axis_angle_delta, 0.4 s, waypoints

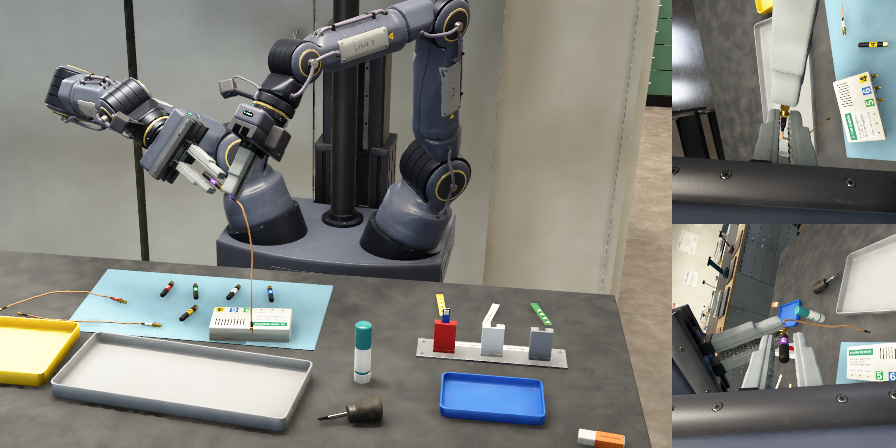R 517 -96 259, 47 81 -34, 28 -51 -81, 18. L 531 -57 254, 54 -31 -78, -77 18 -61, 8. Camera 1938 412 845, -89 -19 -40, -22 98 1

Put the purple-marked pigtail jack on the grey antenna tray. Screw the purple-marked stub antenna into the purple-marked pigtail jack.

right position: 0.0 0.0 0.0; rotation: 0.67 0.74 0.13 0.4; gripper: 0.1
left position: 0.0 0.0 0.0; gripper: 0.0
